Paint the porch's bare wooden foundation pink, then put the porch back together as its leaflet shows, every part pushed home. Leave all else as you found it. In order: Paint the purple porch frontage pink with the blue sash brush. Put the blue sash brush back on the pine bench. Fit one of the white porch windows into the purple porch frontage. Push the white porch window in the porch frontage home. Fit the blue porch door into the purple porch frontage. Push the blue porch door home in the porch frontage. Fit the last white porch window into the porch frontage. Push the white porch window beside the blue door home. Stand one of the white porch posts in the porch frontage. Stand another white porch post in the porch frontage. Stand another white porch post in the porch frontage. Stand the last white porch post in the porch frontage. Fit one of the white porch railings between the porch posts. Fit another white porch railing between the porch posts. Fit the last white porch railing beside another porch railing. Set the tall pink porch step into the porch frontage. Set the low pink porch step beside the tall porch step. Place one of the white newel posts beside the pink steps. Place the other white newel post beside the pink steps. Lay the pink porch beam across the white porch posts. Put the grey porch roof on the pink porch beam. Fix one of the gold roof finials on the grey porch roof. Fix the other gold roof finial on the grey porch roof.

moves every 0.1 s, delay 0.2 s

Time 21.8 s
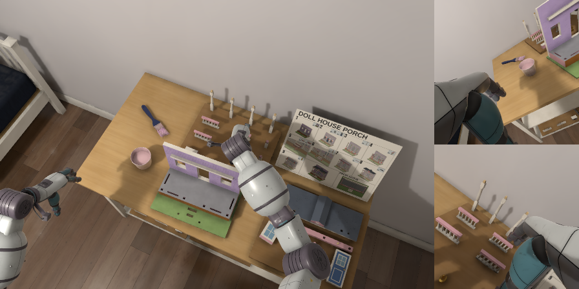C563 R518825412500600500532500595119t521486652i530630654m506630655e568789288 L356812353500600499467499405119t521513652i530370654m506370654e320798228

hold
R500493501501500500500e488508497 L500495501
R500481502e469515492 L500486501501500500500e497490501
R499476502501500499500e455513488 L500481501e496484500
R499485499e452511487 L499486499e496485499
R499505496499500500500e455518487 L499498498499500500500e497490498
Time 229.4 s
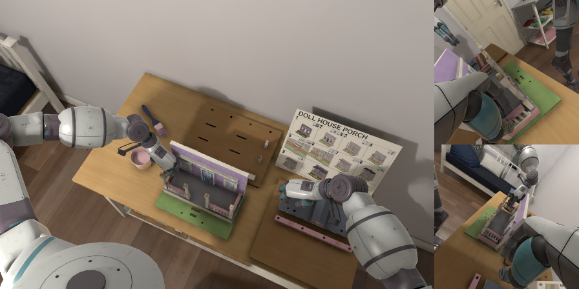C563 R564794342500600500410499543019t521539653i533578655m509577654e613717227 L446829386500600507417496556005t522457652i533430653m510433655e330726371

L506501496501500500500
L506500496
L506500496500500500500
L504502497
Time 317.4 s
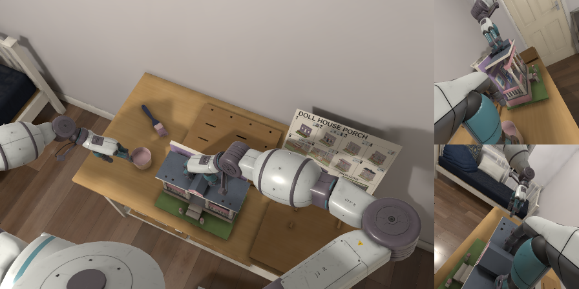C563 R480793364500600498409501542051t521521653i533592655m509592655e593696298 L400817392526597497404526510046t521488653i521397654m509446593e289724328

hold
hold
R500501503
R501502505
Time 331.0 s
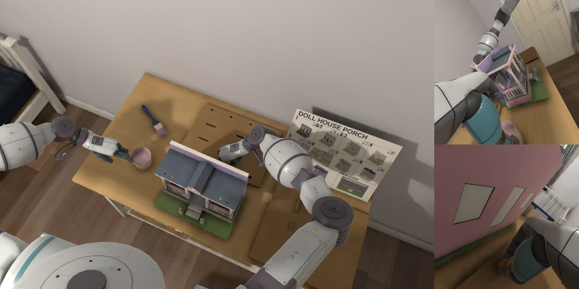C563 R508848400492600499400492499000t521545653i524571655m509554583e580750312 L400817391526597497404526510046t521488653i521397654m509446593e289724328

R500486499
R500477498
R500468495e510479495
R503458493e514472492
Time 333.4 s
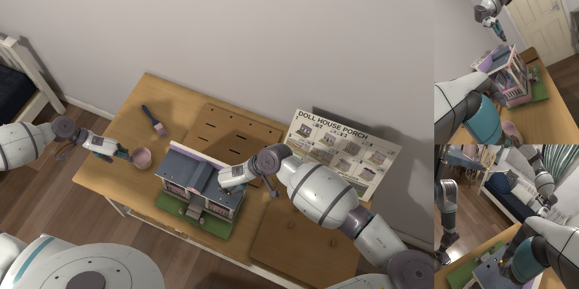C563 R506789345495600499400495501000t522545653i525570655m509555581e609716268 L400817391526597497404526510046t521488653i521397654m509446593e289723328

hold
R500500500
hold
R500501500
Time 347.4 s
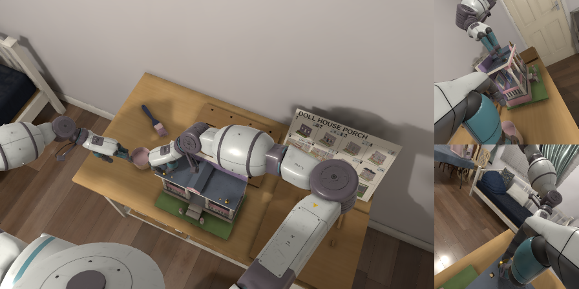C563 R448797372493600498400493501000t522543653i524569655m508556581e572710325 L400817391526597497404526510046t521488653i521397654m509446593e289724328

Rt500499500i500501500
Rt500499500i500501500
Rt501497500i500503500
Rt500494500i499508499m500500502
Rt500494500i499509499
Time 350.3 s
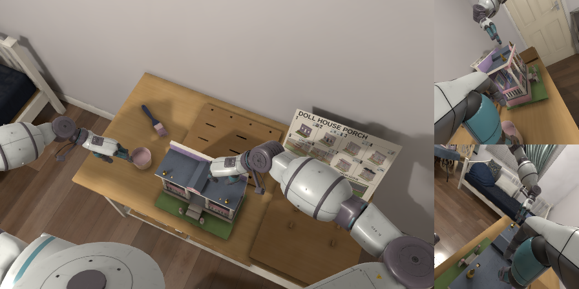C563 R507786357493600502403493521008t522538653i524579655m509554593e607708270 L400817392526597497404526510046t521488653i521397654m509446593e289723328

R554506488499506498500e510507456
R554506488499505498500e508506458
R554509487498505498500e506508461
R554507487499505498500e504507462
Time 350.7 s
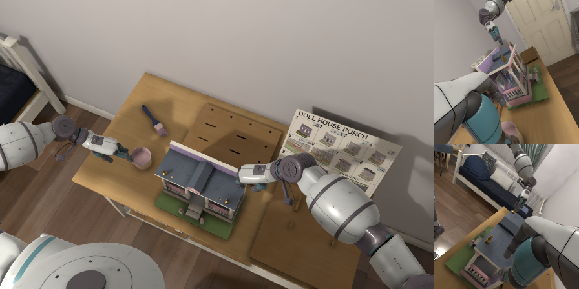C563 R533790350495600502405495530008t522538653i524579655m509554593e612711251 L400817391526597497404526510046t521488653i521397654m509446593e289724328

R554506486499505498500e503506462
R551509485499505498500e501506468
R546507487499506498500
R534506491499505498500
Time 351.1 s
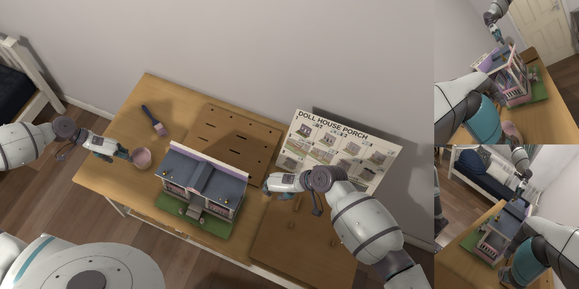C563 R556793344497600501407497538008t522538653i524579655m509554593e613715234 L400817391526597497404526510046t521488653i521397654m509446593e289724328

R522507494499504498500
R510503498499503498500
hold
hold
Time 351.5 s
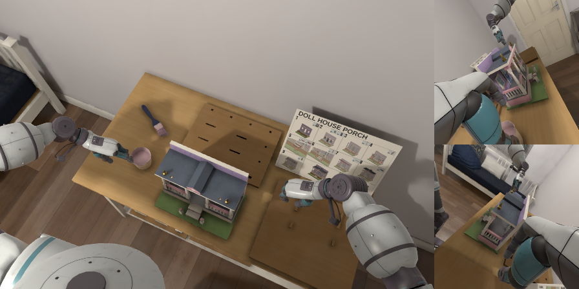C563 R564795342499600500410499543008t522538653i524579655m509554593e613716228 L400817391526597497404526510046t521488653i521397654m509446593e289723328

hold
hold
hold
hold
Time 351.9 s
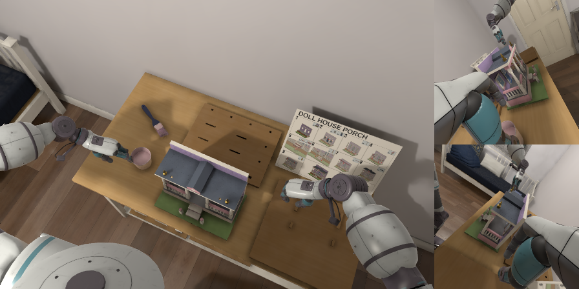C563 R564794342500600500410500543008t522538653i524579655m509554593e613716228 L400817391526597497404526510046t521488653i521397654m509446593e289723328

hold
R500500500
hold
hold
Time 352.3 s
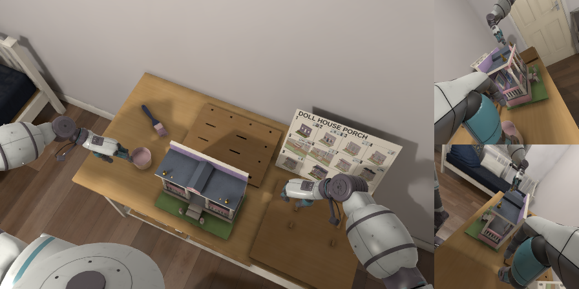C563 R564794342500600500410500543008t522538653i524579655m509554593e613716228 L400817391526597497404526510046t521488653i521397654m509446593e289723328

hold
hold
hold
hold
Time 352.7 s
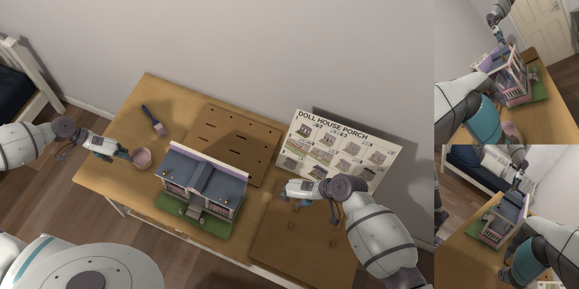C563 R564794342500600500410500543008t522538653i524579655m509554593e613716228 L400817391526597497404526510046t521488653i521397654m509446593e289723328

done
